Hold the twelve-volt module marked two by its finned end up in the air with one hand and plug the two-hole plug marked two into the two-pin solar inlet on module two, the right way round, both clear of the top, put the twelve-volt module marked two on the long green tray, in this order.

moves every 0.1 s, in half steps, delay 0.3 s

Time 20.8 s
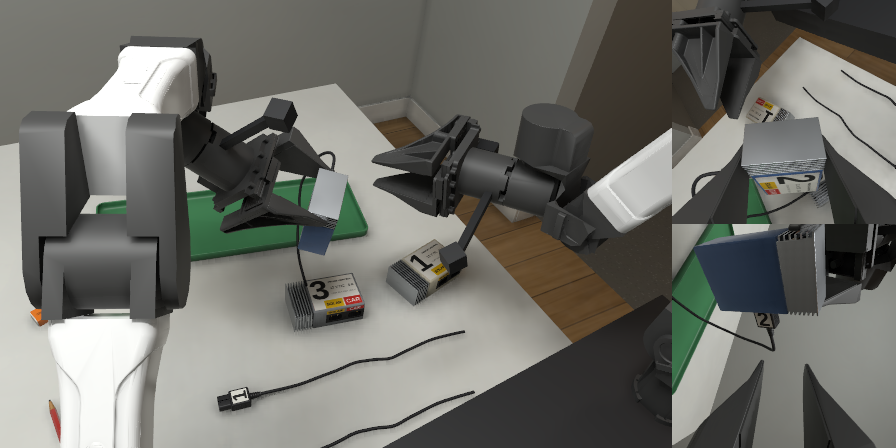C543 R516617394413517547477403493034 L503616380576564512480541411060

R549502511484510467500 L446566564542526553500
R553502510481510465500 L440562564540524555500
R559500510481512463500 L437556567538524555500
R563496510481512463500 L433550569536524558500
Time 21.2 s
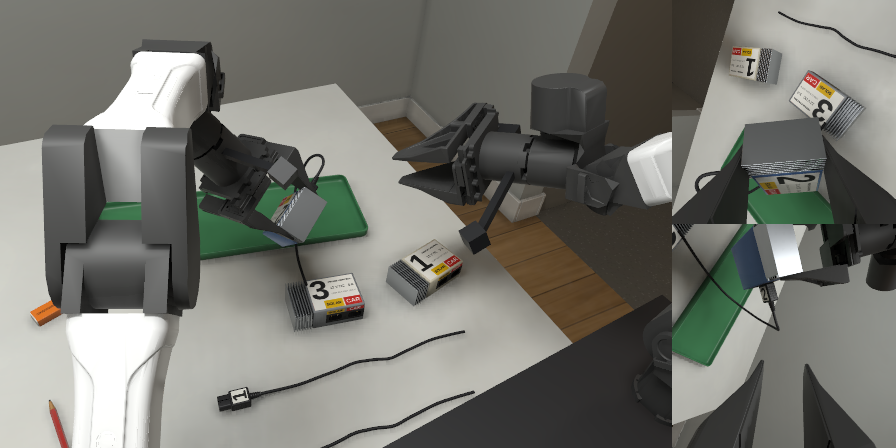C543 R525617397423540549457410505034 L494632391551582525447553434060

R569494507481512461500 L425542572534524560500
R570494503481512459500 L421534572533522562500
R568494501481512459500 L417524568528520560500
R564494499481512463500 L414520560524518556500
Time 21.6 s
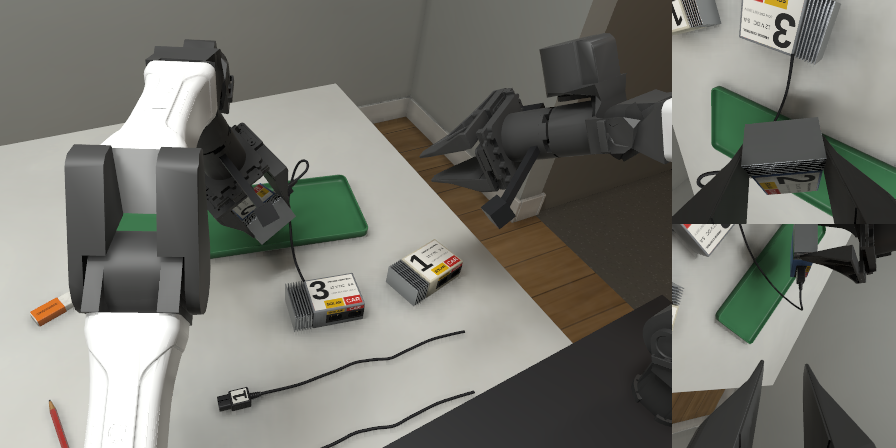C543 R535617399438562548439423520034 L482643403524589538421541455060

R556494496484508469500 L411516546517514547500
R548494495488506475500 L412516532513510537500
R536496495491504481500 L413516516510504523500
R526498496493504486500 L420516502507502514500
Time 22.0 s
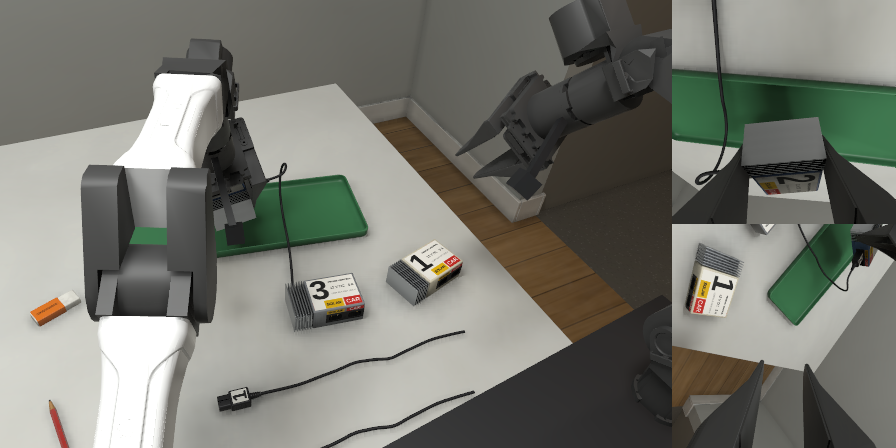C543 R546616399457578544426441532034 L468648413499587550407517469060

L439508494
R508500499 L458496497
R504500500500500496500 L474492502
hold
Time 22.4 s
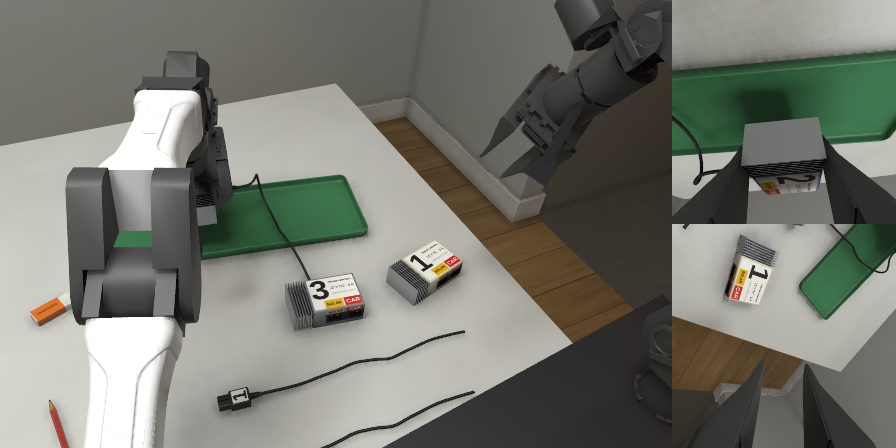C543 R553615398469586540420454539034 L451654414487584553404501474060

hold
L499488512
L499490512
L499498516508502499500
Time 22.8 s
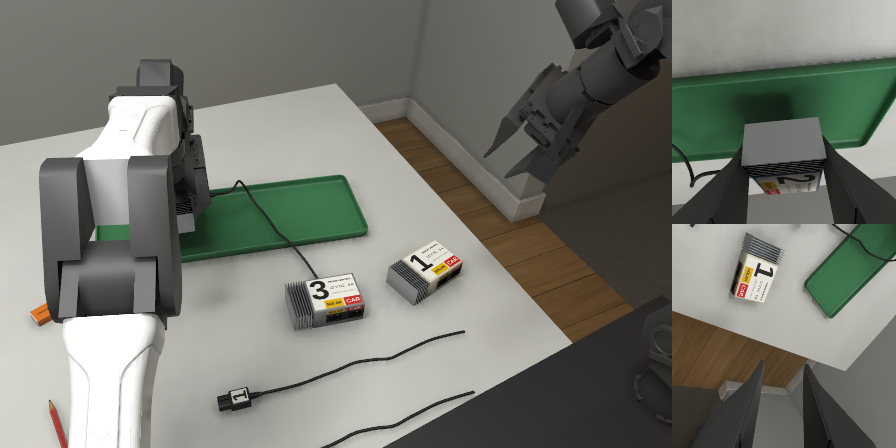C543 R554615398470587540420455539034 L447654412486584553404501473060

L499510520510504501500
L498526522512506501500
L495538520510506501500
L499536518
L497530514
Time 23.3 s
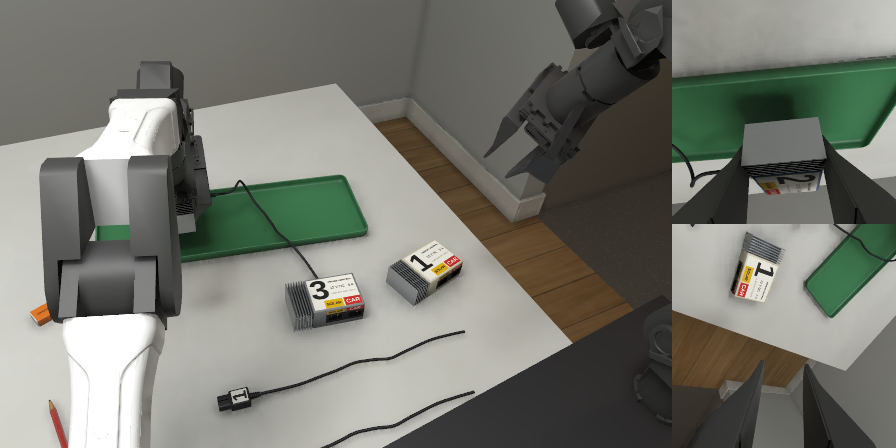C543 R554615398470587540420455539034 L447657414486583555403501474060

L499522510
L499514508
hold
L499500510
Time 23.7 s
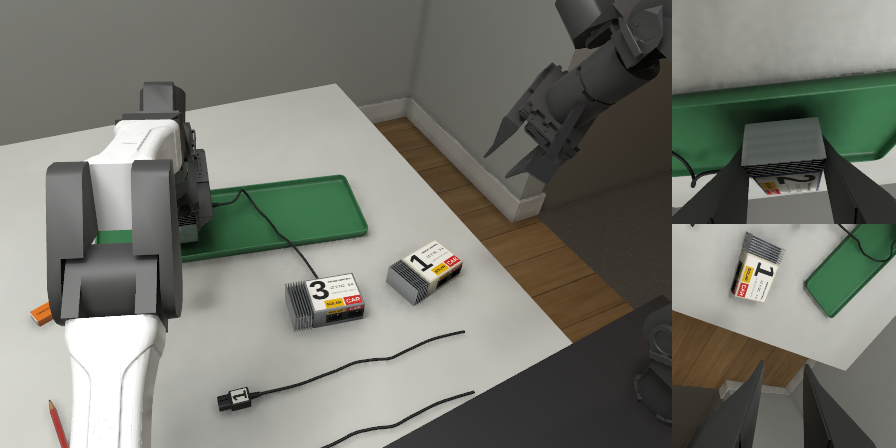C543 R554615398470587540420455539034 L447664415487582556403502476060

hold
hold
L499500510
L499502510506502502515
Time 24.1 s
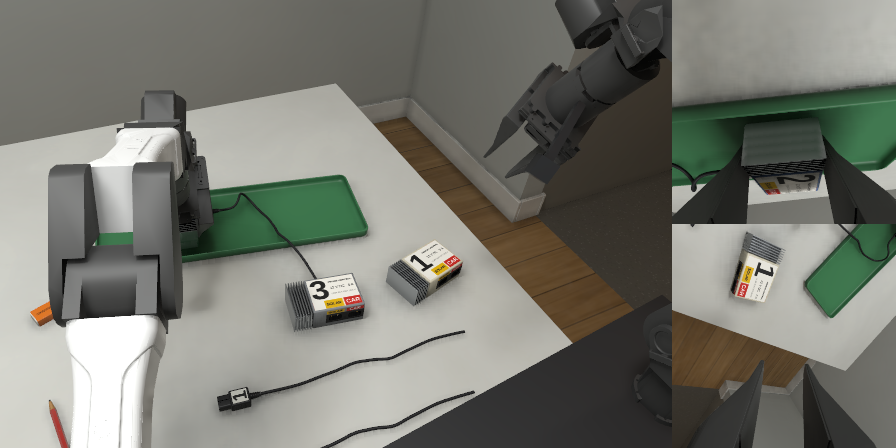C543 R554615398470587540420455539034 L447665415487582556403502476060

hold
hold
hold
hold
L500490502
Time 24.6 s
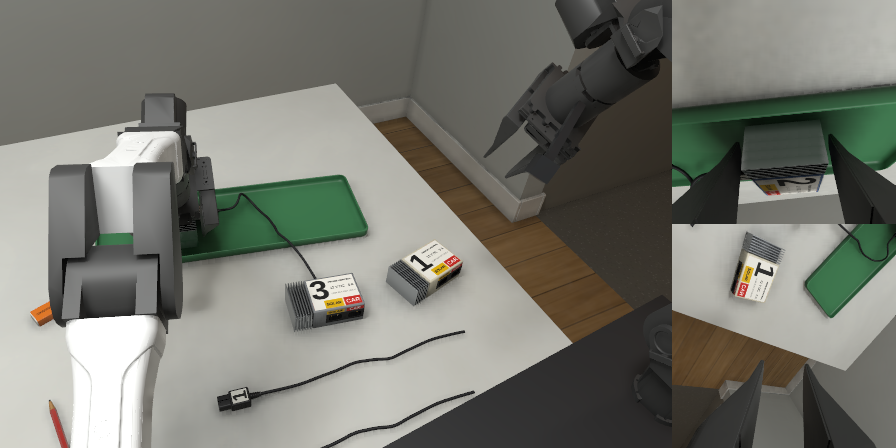C543 R554615398470587540420455539034 L447666416487581558403502476075

L502482498
L501466492
L503452484
L508440471
L509436457
L510430445
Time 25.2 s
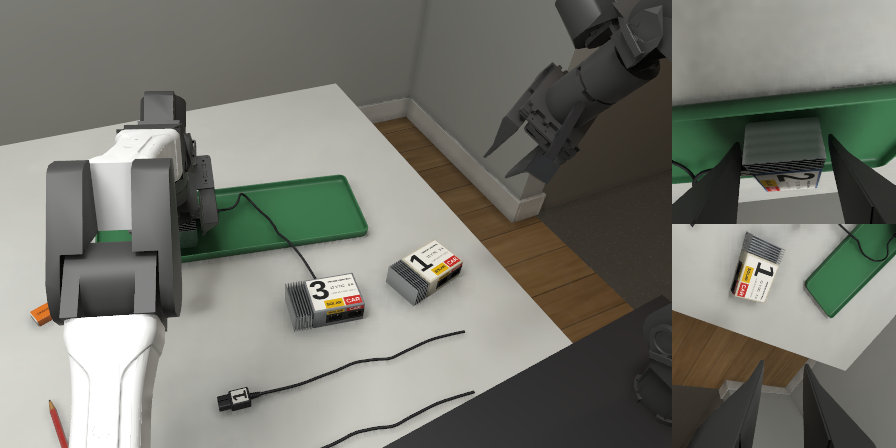C543 R554615398470587540420455539034 L447662414487580558403502476075

L511432435
L509438435
L508450439
L507460453
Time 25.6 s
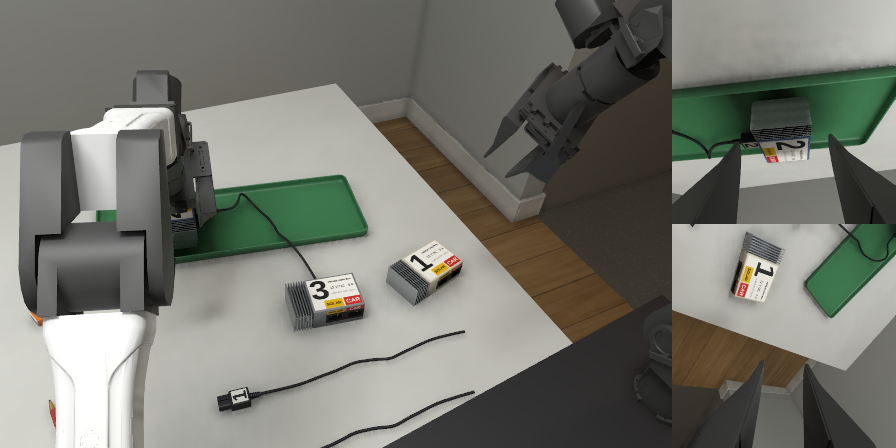C543 R554615398470587540420455539034 L449651406487580558403502476075

L506472468
L503484484
hold
L500496500
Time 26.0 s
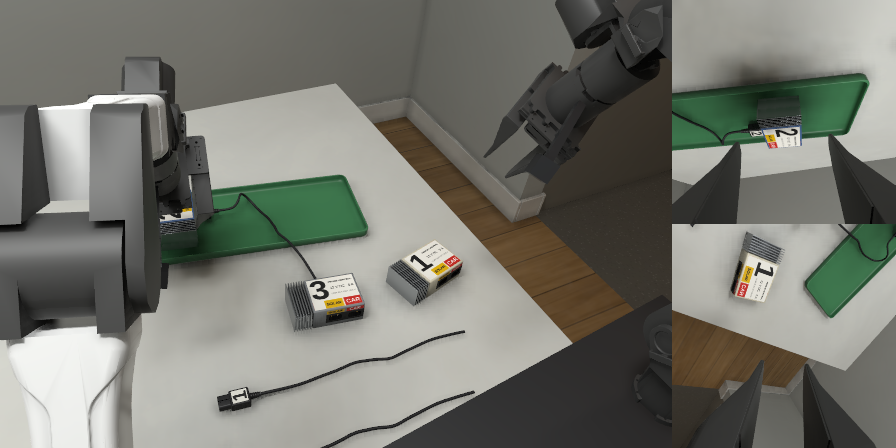C543 R554615398470587540420455539034 L450643396487581558403502476075

hold
hold
L500494502
hold
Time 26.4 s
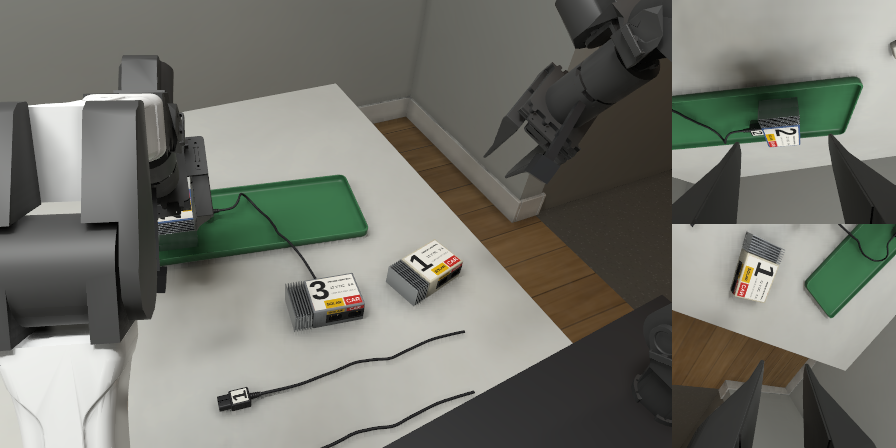C543 R554615398470587540420455539034 L450642393487581558403502476075

hold
hold
hold
hold
hold
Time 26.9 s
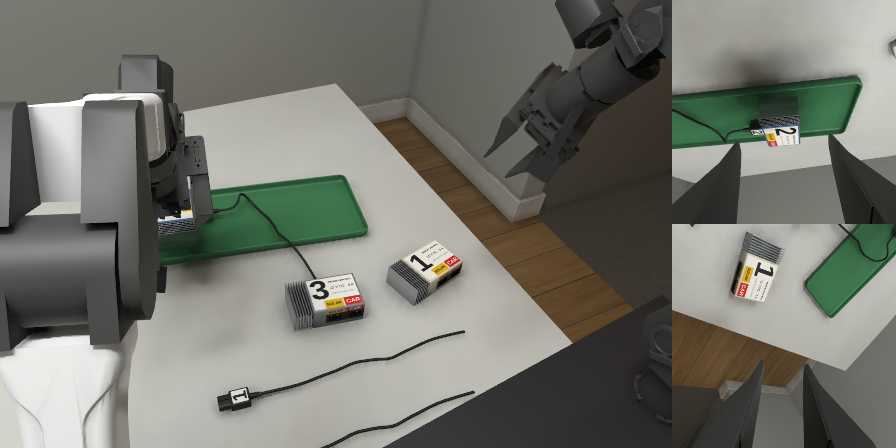C543 R554615398470587540420455539034 L450641393487580558403502476075

hold
hold
hold
hold
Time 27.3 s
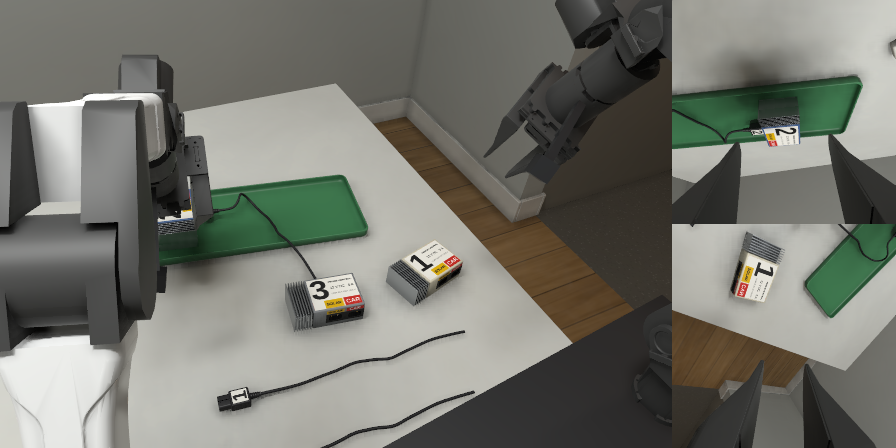C543 R554615398470587540420455539034 L450641393487580558403502476075

done
